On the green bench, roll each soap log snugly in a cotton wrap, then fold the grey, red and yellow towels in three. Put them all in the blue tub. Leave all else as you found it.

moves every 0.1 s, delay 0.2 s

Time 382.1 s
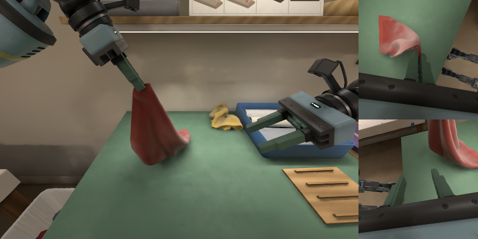C533 R539549305413550502501497600051e638542249 L478524325547588509518500402004e403521282 E500533

R497495507499499509500 L503471489500505498500
R497495506499500509500 L503472490500505498500
R496495505500500508500 L503472490500504499500e510482496
R497495506500500508500 L502473492500503499500e509482495
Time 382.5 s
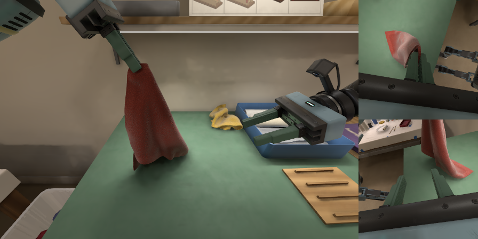C533 R538547308408538501500498600051e637545250 L479512320550587504509499400004e407515281 E500533

R497496506499500508500 L501474493500503499500
R497497506499500507500 L501477495500503498500
R498497505500500506500 L502479495
R498496504500500505500e499509502 L501481496501502499500
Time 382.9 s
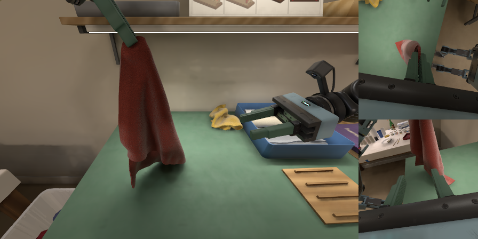C533 R536545310404527500500499600051e636548251 L479501317551586501504499400004e412508280 E500533

R498497503499499505500e497510505 L502483496
R499498503500499504500 L501486497500502499500
R499498502500500503500 L501488498
R499499501e499506501
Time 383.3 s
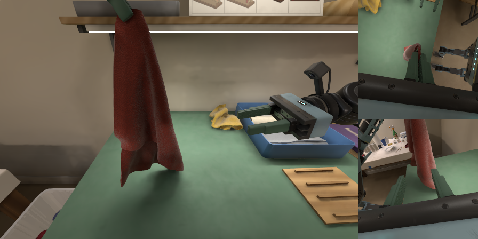C533 R536543312402520499499500600051e635551253 L480492315553585501501500400004e416503278 E500533

Re499505501
L499500500
hold
hold
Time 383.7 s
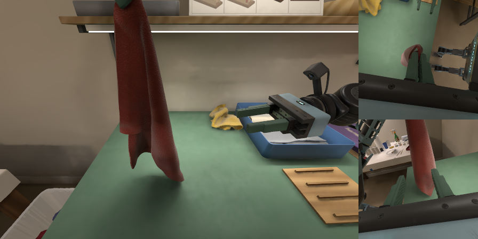C533 R535543312402518500500500600051e635552253 L480490314553585500501500400004e417502278 E500533

hold
hold
hold
hold
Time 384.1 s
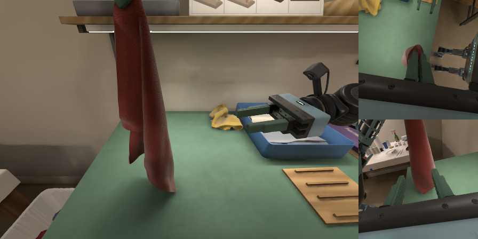C533 R535543312402518500500500600051e635552253 L480490314553585500501500400004e417502278 E500533

hold
hold
hold
hold
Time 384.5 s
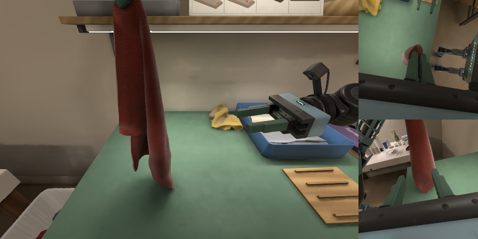C533 R535543312402518500500500600051e635552253 L480490314553585500501500400004e417502278 E500533

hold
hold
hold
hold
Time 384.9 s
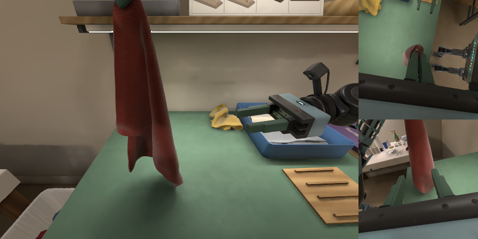C533 R535543312402518500500500600051e635552253 L480490314553585500501500400004e417502278 E500533

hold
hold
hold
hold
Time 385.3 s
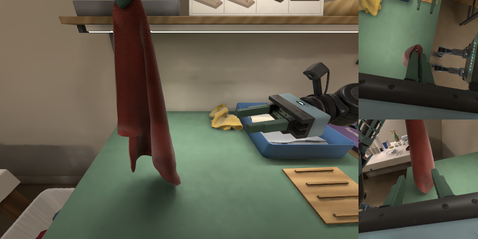C533 R535543312402518500500500600051e635552253 L480490314553585500501500400004e417502278 E500533

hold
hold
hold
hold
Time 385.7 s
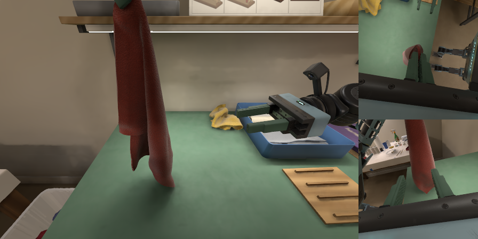C533 R535543312402518500500500600051e635552253 L480490314553585500501500400004e417502278 E500533

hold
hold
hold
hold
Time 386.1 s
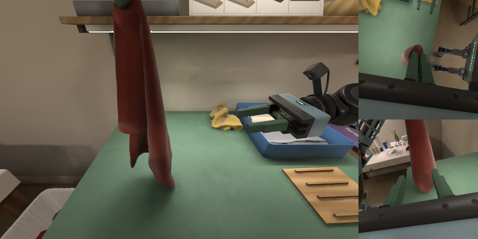C533 R535543312402518500500500600051e635552253 L480490314553585500501500400004e417502278 E500533

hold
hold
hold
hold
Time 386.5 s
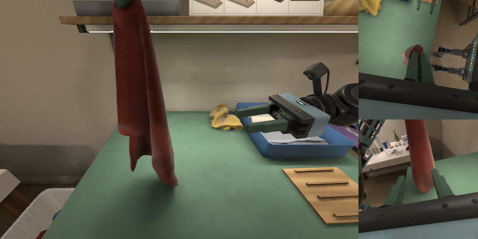C533 R535543312402518500500500600051e635552253 L480490314553585500501500400004e417502278 E500533

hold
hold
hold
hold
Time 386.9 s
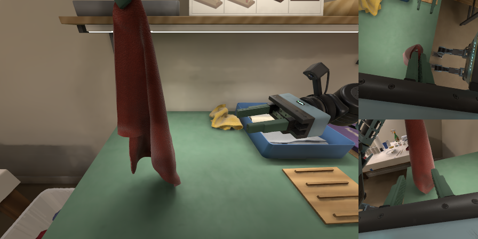C533 R535543312402518500500500600051e635552253 L480490314553585500501500400004e417502278 E500533

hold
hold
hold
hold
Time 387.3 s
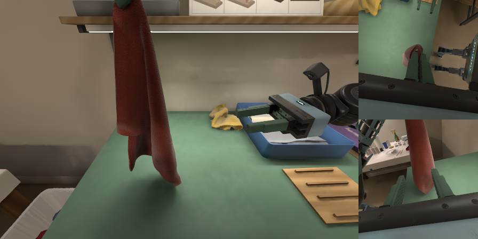C533 R535543312402518500500500600051e635552253 L480490314553585500501500400004e417502278 E500533

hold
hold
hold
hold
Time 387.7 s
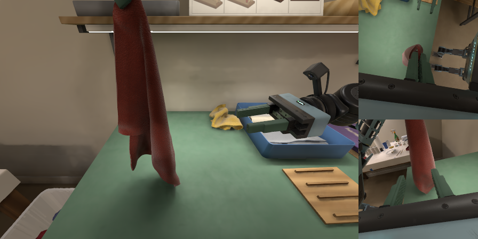C533 R535543312402518500500500600051e635552253 L480490314553585500501500400004e417502278 E500533

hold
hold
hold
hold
